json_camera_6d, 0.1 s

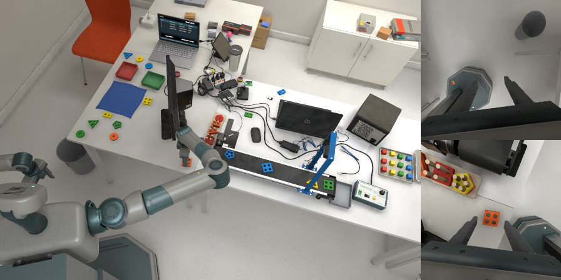R -134 102 1766, -3 51 86, -10 85 -51, 78. L -830 227 1594, -3 51 86, 22 -84 50, 78. Base. Camera 1627, 3 -51 -86
{"right": {"position": [-0.134, 0.102, 1.766], "rotation": [0.994, 0.102, -0.026, -0.101, 0.853, -0.512], "gripper": 0.078}, "left": {"position": [-0.830, 0.227, 1.594], "rotation": [-0.974, -0.208, 0.091, 0.225, -0.836, 0.501], "gripper": 0.078}, "base": [0.000, 0.000, 0.000]}

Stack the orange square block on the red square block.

{"right": {"position": [-0.138, 0.111, 1.779], "rotation": [0.992, 0.121, -0.045, -0.127, 0.848, -0.515], "gripper": 0.078}, "left": {"position": [-0.830, 0.227, 1.594], "rotation": [-0.974, -0.207, 0.092, 0.225, -0.836, 0.500], "gripper": 0.078}, "base": [0.000, 0.000, 0.000]}
